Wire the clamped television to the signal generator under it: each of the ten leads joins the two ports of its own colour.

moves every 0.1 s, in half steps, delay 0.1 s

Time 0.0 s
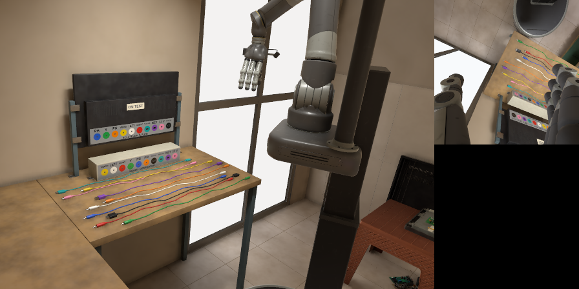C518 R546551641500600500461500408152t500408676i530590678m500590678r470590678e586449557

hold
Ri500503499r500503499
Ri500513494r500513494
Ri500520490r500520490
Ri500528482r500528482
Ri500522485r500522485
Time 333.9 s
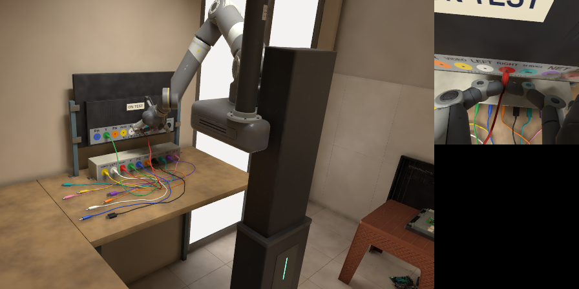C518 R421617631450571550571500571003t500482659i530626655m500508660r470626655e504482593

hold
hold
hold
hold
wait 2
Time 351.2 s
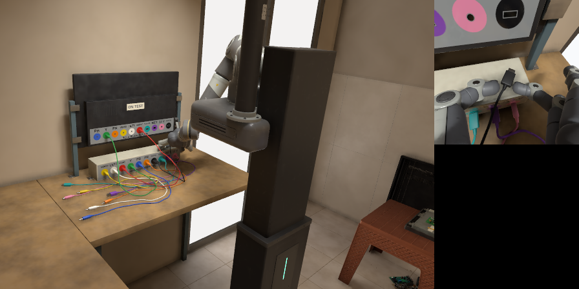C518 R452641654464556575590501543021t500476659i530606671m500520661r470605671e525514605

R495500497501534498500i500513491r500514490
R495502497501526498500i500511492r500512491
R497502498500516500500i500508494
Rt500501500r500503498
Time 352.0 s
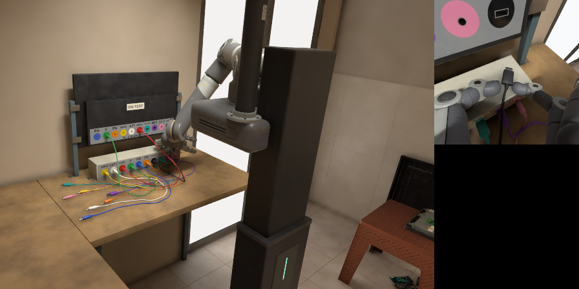C518 R452641654482556581598501521018t500478658i530624658m500520660r470622660e516519604

Rr500503497
hold
Rr500505496
Rr500505496
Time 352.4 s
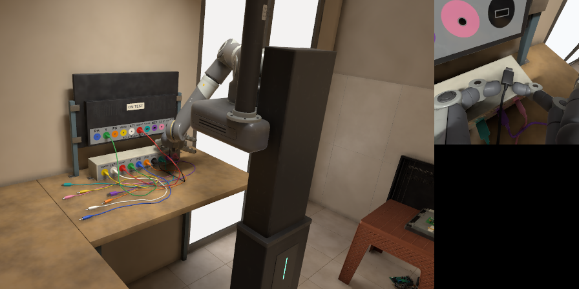C518 R452641654482556581598501521018t500479658i530624658m500520660r470621661e516519604

R499500497499510504500
R498498496498520513500r500500499
R497498498498518513500r500501499
Rr500502498
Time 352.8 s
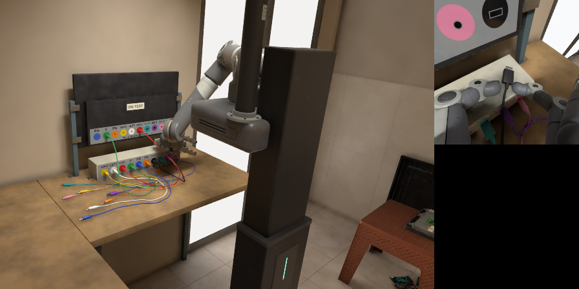C518 R451641653486556582599508511018t500479658i530624658m500519660r470622660e516521604

hold
hold
hold
hold
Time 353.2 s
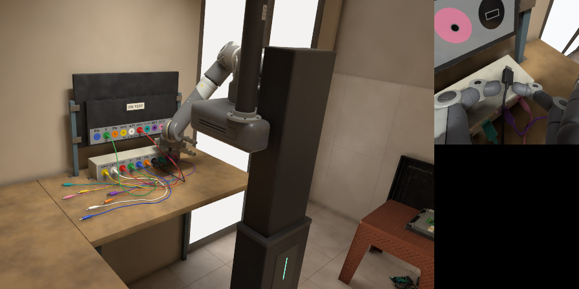C518 R451641653487555582599509510017t500479658i530624658m500519660r470622660e516522604

Rm500499500
hold
hold
hold
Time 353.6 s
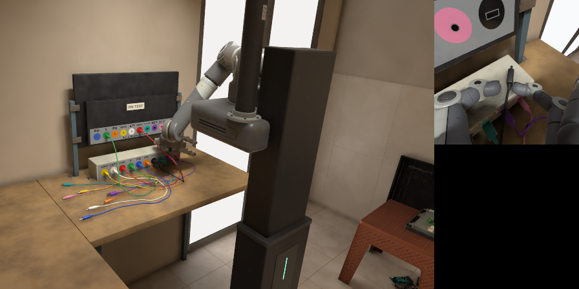C518 R451641653487555582599509510017t500479658i530624658m500519660r470622660e516522604

R502500501502504497500t500502500i500501499m500498500
R503500499505510492500t500503499i500500499m500496498r500502498
R503500499508510488500t500502500i500501499m500499500r500503497
R503498499508508488500t500503498i500500499m500494497r500502499
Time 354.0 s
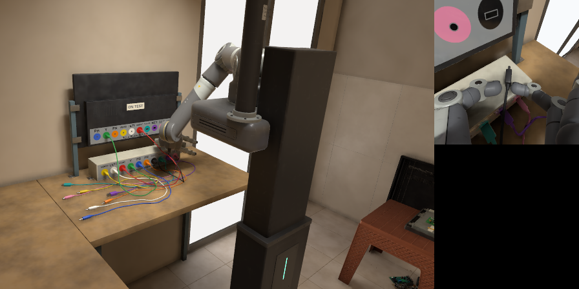C518 R452641653493554584600504506013t500480658i530622660m500516659r470621660e514523604

R503498502504506493500t500499500i500504497m500501501r500504497
Rt500500501i500505496m500501501
Rt500500501i500503497
Ri500503497
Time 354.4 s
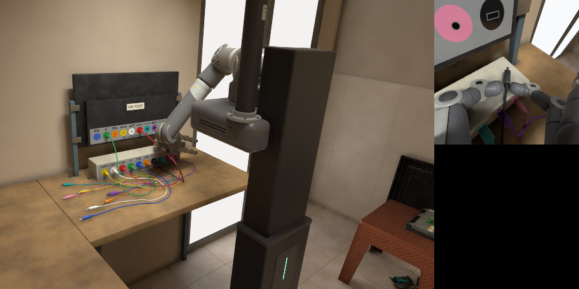C518 R453641654498552586600500502012t500481658i530623659m500516660r470624658e511525603

Rt500504500m500496500
R501500498t500505500m500495500
Rt500505500m500495500
Rt500504500m500495500
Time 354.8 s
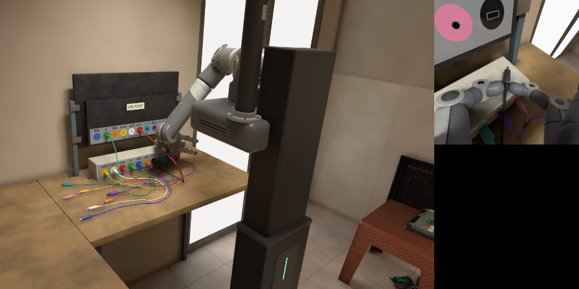C518 R453641653498552586600500502006t500484658i530624657m500513660r470623658e511525603

Rt500504500m500495500
Rt500507495i500497503m500487493r500499500
Rt500516489i500493506m500475482r500496503
Rt500523483m500465472r500493506
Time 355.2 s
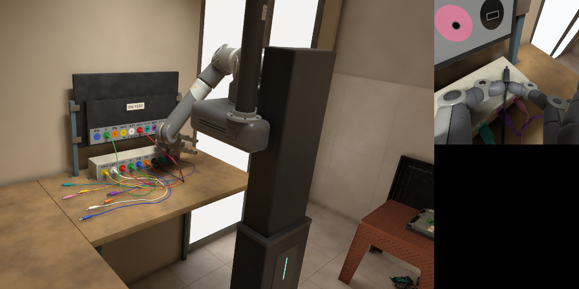C518 R453641653498552586600500502003t500485659i530624658m500512661r470621660e511524603

Ri500492506r500493505
Ri500492506r500495504
Rt500523483i500492506r500495503
Ri500492505r500494504
